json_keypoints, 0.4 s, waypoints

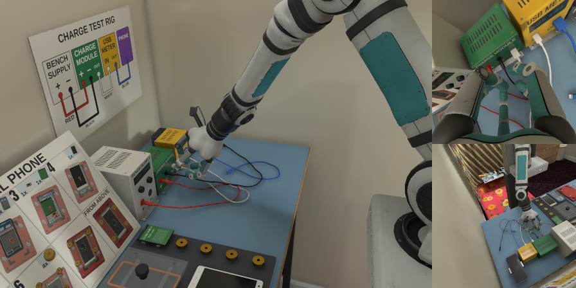R 664 -272 85, 64 0 -77, -77 -1 -64, 25, tips 0 -1 126, 24 -7 147, 18 24 143, -19 24 144, -24 -6 146. Base. Camera 272 520 647, 30 -81 -50, -94 -33 -4
{"arm": {"points": [587.0, -272.1, 176.8, 681.3, -271.4, 99.2, 647.0, -271.9, 70.4], "thumb": [0.0, -0.6, 126.5], "index": [23.8, -7.2, 146.6], "middle": [18.5, 23.8, 143.3], "ring": [-18.5, 24.2, 143.7], "little": [-23.5, -6.5, 145.9]}, "base": [0.0, 0.0, 0.000]}

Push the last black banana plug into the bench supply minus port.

{"arm": {"points": [577.4, -271.7, 182.4, 670.7, -270.9, 104.0, 638.0, -271.4, 76.7], "thumb": [0.0, -0.7, 126.5], "index": [24.3, -7.5, 146.3], "middle": [16.9, 23.1, 145.7], "ring": [-16.9, 23.4, 146.1], "little": [-23.2, -6.9, 145.9]}, "base": [0.2, 0.0, 0.000]}
